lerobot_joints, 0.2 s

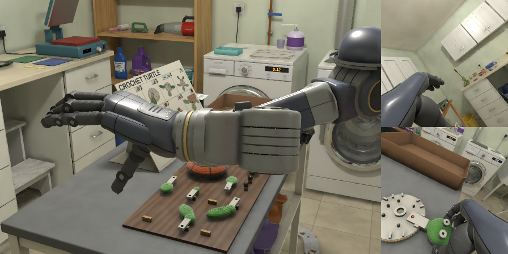R joints 39 65 -113 114 29 -109 159, 409 -188 23, 27 8 -96, 29 -96 0, 34, tips 15 13 124, 15 80 125, 6 45 63, -10 42 56, -22 42 51. L joints 64 80 65 71 21 -108 -70, 251 743 373, 71 29 -65, -60 -24 -76, 96, tips 15 12 123, 21 -106 124, 4 -106 125, -13 -107 122, -28 -104 102. Torso joints 553. Base. Camera -176 1064 597, 59 -73 -35, -78 -63 0
{"right_j1.pos": 39.0, "right_j2.pos": 65.5, "right_j3.pos": -113.2, "right_j4.pos": 113.8, "right_j5.pos": 29.2, "right_j6.pos": -109.3, "right_j7.pos": 158.6, "right_grip.pos": 35, "right_thumb_x.pos": 15.3, "right_thumb_y.pos": 13.5, "right_thumb_z.pos": 124.4, "right_index_x.pos": 15.2, "right_index_y.pos": 79.7, "right_index_z.pos": 125.3, "right_middle_x.pos": 6.2, "right_middle_y.pos": 44.8, "right_middle_z.pos": 63.2, "right_ring_x.pos": -10.0, "right_ring_y.pos": 42.4, "right_ring_z.pos": 56.1, "right_little_x.pos": -22.0, "right_little_y.pos": 42.1, "right_little_z.pos": 51.1, "left_j1.pos": 64.3, "left_j2.pos": 80.3, "left_j3.pos": 65.1, "left_j4.pos": 71.2, "left_j5.pos": 21.4, "left_j6.pos": -108.1, "left_j7.pos": -70.3, "left_grip.pos": 100, "left_thumb_x.pos": 15.1, "left_thumb_y.pos": 12.0, "left_thumb_z.pos": 123.1, "left_index_x.pos": 21.1, "left_index_y.pos": -105.7, "left_index_z.pos": 124.2, "left_middle_x.pos": 4.0, "left_middle_y.pos": -106.2, "left_middle_z.pos": 125.3, "left_ring_x.pos": -12.5, "left_ring_y.pos": -106.9, "left_ring_z.pos": 121.5, "left_little_x.pos": -28.1, "left_little_y.pos": -104.4, "left_little_z.pos": 102.2, "t1.pos": 552.6, "forward.pos": 0.0, "left.pos": 0.0, "turn_left.pos": 0.0}

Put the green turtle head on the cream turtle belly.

{"right_j1.pos": 39.0, "right_j2.pos": 65.4, "right_j3.pos": -113.2, "right_j4.pos": 113.7, "right_j5.pos": 29.1, "right_j6.pos": -109.3, "right_j7.pos": 158.6, "right_grip.pos": 19, "right_thumb_x.pos": 16.6, "right_thumb_y.pos": 29.9, "right_thumb_z.pos": 122.0, "right_index_x.pos": 16.7, "right_index_y.pos": 63.8, "right_index_z.pos": 122.9, "right_middle_x.pos": 6.3, "right_middle_y.pos": 44.3, "right_middle_z.pos": 63.2, "right_ring_x.pos": -10.5, "right_ring_y.pos": 41.9, "right_ring_z.pos": 56.6, "right_little_x.pos": -21.6, "right_little_y.pos": 42.1, "right_little_z.pos": 51.2, "left_j1.pos": 64.3, "left_j2.pos": 80.3, "left_j3.pos": 65.1, "left_j4.pos": 71.2, "left_j5.pos": 21.4, "left_j6.pos": -108.1, "left_j7.pos": -70.3, "left_grip.pos": 100, "left_thumb_x.pos": 15.0, "left_thumb_y.pos": 12.0, "left_thumb_z.pos": 123.1, "left_index_x.pos": 21.1, "left_index_y.pos": -105.6, "left_index_z.pos": 124.2, "left_middle_x.pos": 4.0, "left_middle_y.pos": -106.2, "left_middle_z.pos": 125.3, "left_ring_x.pos": -12.6, "left_ring_y.pos": -106.9, "left_ring_z.pos": 121.5, "left_little_x.pos": -28.2, "left_little_y.pos": -104.4, "left_little_z.pos": 102.2, "t1.pos": 552.6, "forward.pos": -0.3, "left.pos": 0.2, "turn_left.pos": 0.0}
